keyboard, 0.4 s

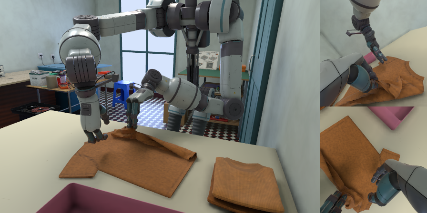R -202 333 740, 14 67 73, -12 74 -66, 35, tips 21 30 153, 30 86 155, 6 86 155. L -107 350 826, -11 91 -40, 24 41 88, 0, tips 21 -46 154, 30 -64 155, 6 -60 154. Base. Camera 1245, 1 31 95, 100 -3 0

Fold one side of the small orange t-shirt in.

R> a19 r13 s27 k11 q4 j2 z5 thumb 0 -2 0 index 0 2 0
